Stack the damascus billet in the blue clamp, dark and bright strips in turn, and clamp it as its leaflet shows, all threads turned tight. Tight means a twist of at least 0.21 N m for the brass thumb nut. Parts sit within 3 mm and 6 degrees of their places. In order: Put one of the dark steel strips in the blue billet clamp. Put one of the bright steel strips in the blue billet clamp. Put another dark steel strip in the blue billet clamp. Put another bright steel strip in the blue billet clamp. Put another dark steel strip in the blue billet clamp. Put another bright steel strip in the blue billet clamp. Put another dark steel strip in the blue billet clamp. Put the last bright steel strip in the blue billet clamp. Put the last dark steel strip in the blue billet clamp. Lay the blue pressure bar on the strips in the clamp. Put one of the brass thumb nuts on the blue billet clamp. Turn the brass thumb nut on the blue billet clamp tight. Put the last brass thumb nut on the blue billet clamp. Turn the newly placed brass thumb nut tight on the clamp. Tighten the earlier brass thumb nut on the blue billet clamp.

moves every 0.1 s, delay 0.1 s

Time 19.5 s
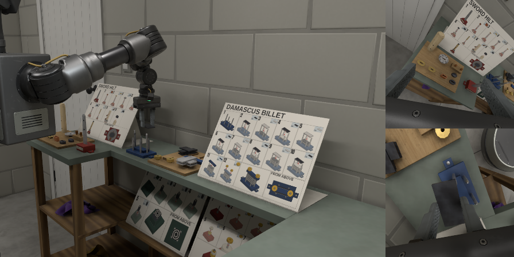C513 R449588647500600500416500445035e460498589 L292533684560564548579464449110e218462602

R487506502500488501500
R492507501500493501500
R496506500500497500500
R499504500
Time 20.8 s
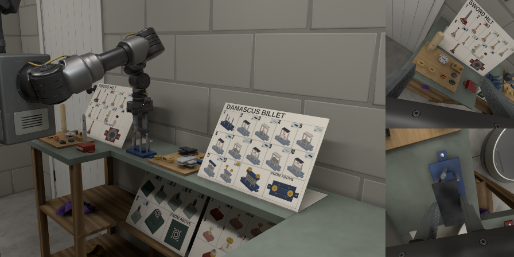C513 R443593647500600500428500431035e458501592 L292533684560564548579464449110e218462602

R500518499
R500522500
R500525500
R500526500
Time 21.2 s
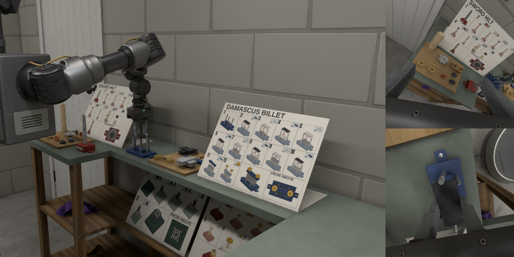C513 R443600647499600500428499431035e459506593 L292533684560564548579464449110e218462602

R500525500
R500521500
R500515500e499507503
R500508499
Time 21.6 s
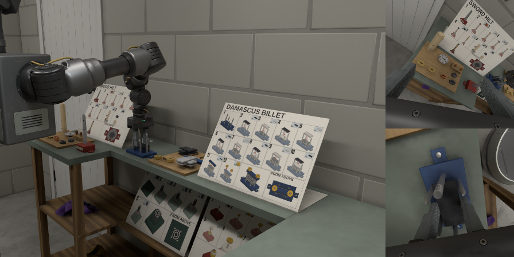C513 R443612647499600500428499431035e459514595 L292533684560564548579464449110e218462602

R500502500
hold
R500500500
hold
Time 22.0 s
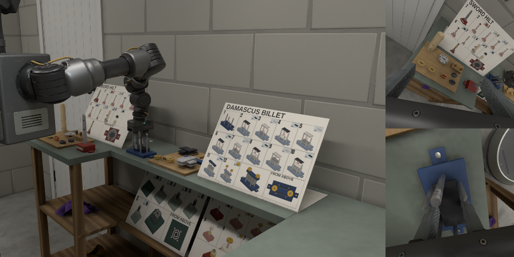C513 R443613647499600500428500431035e459514596 L292533684560564548579464449110e218462602

R500500500500500500512
hold
hold
hold
hold
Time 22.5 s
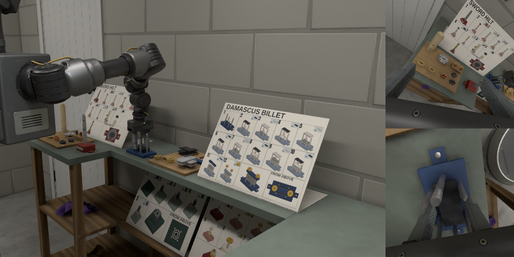C513 R443613647499600500428500431047e459514596 L292533684560564548579464449110e218462602

hold
R500493499
R500484499
R500471500
R500461500500499500500
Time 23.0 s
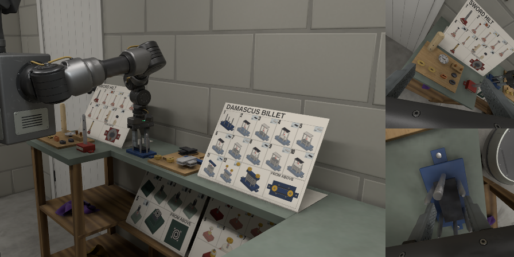C513 R443609647499600500428500431047e459512595 L292533684560564548579464449110e218462602

R502458498500498500500
R506462494499496499500
R512474488498491498500e500477489
R519485483497486497500e503482487
